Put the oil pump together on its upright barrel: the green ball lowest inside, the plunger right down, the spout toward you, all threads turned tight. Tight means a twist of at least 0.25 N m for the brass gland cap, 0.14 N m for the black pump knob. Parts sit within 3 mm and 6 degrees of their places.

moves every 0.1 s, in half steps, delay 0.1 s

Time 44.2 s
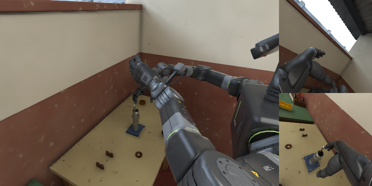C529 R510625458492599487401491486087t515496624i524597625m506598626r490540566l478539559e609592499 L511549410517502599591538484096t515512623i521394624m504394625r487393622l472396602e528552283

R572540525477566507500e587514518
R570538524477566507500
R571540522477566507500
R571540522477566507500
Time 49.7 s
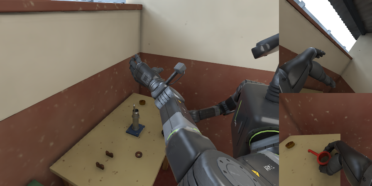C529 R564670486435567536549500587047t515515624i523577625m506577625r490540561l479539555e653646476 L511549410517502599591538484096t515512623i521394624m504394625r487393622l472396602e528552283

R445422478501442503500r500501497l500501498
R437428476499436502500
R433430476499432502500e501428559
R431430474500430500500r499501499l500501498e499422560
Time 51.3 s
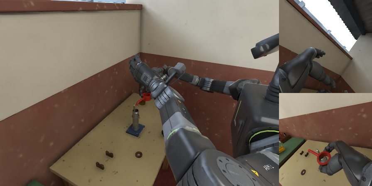C529 R511617462480566428404502529047t515515624i523576625m506577625r490542556l478542551e618614497 L511549410517502599591538484096t515512623i521394624m504394625r487393622l472396602e528552283

R421518461502444501500
R445538471502460501500
R474554484502480501500
R497560498
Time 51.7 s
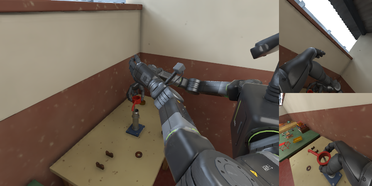C529 R497620454509566425401502490047t515515624i523576625m506577625r490542556l478542551e591611485 L510549410517502599591538484096t515512623i521394624m504394625r487393622l472396602e528552283

R505554503
R503534502
hold
hold
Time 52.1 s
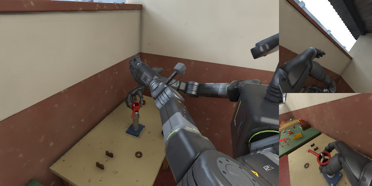C529 R496631454510566426401502487047t515515624i523576625m506577625r490542556l478542551e590616482 L511549410517502599591538484096t515512623i521394624m504394625r487393622l472396602e528552283

hold
R503498499
hold
hold
Rt500522496m500489498r500501500
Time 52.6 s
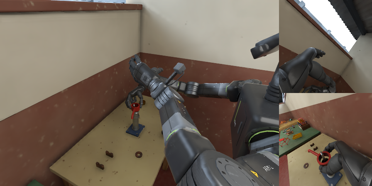C529 R496632454510566426401501488047t515515624i523576625m506577625r490542556l478542551e590616482 L510549410517502599591538484096t515512623i521394624m504394625r487393622l472396602e528552283

hold
hold
hold
R503496499
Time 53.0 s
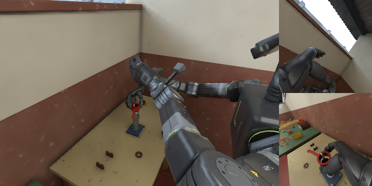C529 R496632454510566426401501488047t513515624i523576625m507578625r490543556l478542551e590616482 L510549410517502599591538484096t515512623i521394624m504394625r487393622l472396602e528552283

R504496500
hold
R503496499t503522496
hold
hold
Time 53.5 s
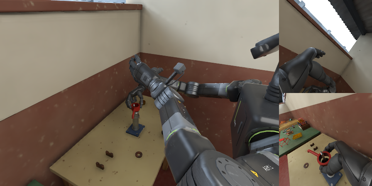C529 R496632454510566426401502488047t513515624i523576625m507578625r490543556l478542551e591616482 L510549410517502599591538484096t515512623i521394624m504394625r487393622l472396602e528552283

R504500498498502499500
R507506497497504498500
R505518499498504499500
R503528499
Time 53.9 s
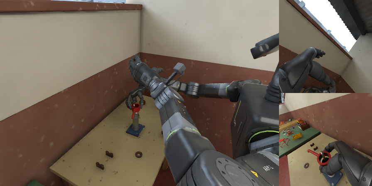C529 R497633454510565425401502489047t514515624i523576625m507578625r490543556l478542551e591617482 L510549410517502599591538484096t515512623i521394624m504394625r487393622l472396602e528552283

R502540501
R503548499
R503542499
R501530498
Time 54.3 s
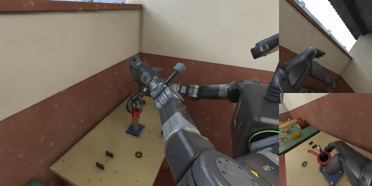C529 R497641454509566425401502490047t514515624i523576625m507578625r490543556l478542551e592620481 L510549410517502599591538484096t515512623i521394624m504394625r487393622l472396602e528552283

R501514498
hold
hold
R503498499
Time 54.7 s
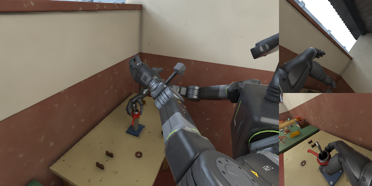C529 R497644454509566425401502490047t514515624i523576625m507578625r490543556l478542551e592622480 L510549410517502599591538484096t515512623i521394624m504394625r487393622l472396602e528552283

Rt504522496
hold
hold
R503496499t501511499i499494500m500494499
Rt499500500i500499500m500500501
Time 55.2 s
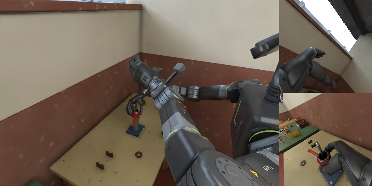C529 R497644454509566425401502490047t515515624i523577625m507578625r490543556l478542551e592622480 L510549410517502599591538484096t515512623i521394624m504394625r487393622l472396602e528552283

Rt499499500i500501500m500501500
Rt500499500i500502500m500502500
Rt500499500i500502500
R503498499500504500500t500498500i500503500m500502500
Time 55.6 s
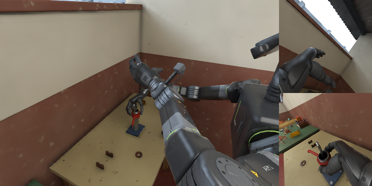C529 R497644454509566425401502490051t514513624i523579625m507580626r490543556l478542551e592622480 L510549410517502599591538484096t515512623i521394624m504394625r487393622l472396602e528552283

R503498499500514500500t501493500i500507500m500506500r500499502l500499503
R504500500500524500500t501495500r500498506
R506500501500540500500r500499505l501498506
R509500501500554500500e571516534
